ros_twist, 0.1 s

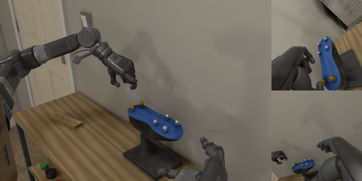R 462 -98 356, -21 95 -22, 93 27 25, 96, tips 15 -12 123, 21 106 124, 4 106 125, -13 107 122, -28 104 102. L 441 407 303, 25 11 -96, -62 78 -7, 31, tips 16 -15 108, 16 -79 109, 6 -43 74, -10 -40 66, -21 -40 59. Base. Camera 246 -622 785, 20 88 -43, 97 -24 -6

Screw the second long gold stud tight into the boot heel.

right_twist: {linear: {x: 0.000, y: 0.000, z: 0.000}, angular: {x: 0.00, y: 0.00, z: 0.00}}
right_gripper: {position: 0.096}
right_thumb: {thumb_x: 0.000, thumb_y: 0.000, thumb_z: 0.000}
right_index: {index_x: 0.000, index_y: 0.000, index_z: 0.000}
right_middle: {middle_x: 0.000, middle_y: 0.000, middle_z: 0.000}
right_ring: {ring_x: 0.000, ring_y: 0.000, ring_z: 0.000}
right_little: {little_x: 0.000, little_y: 0.000, little_z: 0.000}
left_twist: {linear: {x: -0.061, y: -0.024, z: 0.051}, angular: {x: -0.14, y: -0.48, z: 0.91}}
left_gripper: {position: 0.031}
left_thumb: {thumb_x: 0.000, thumb_y: 0.000, thumb_z: 0.000}
left_index: {index_x: 0.000, index_y: 0.000, index_z: 0.000}
left_middle: {middle_x: 0.000, middle_y: 0.000, middle_z: 0.000}
left_ring: {ring_x: 0.000, ring_y: 0.000, ring_z: 0.000}
left_little: {little_x: 0.000, little_y: 0.000, little_z: 0.000}
cmd_vel: {linear: {x: 0.000, y: 0.000}, angular: {z: 0.00}}
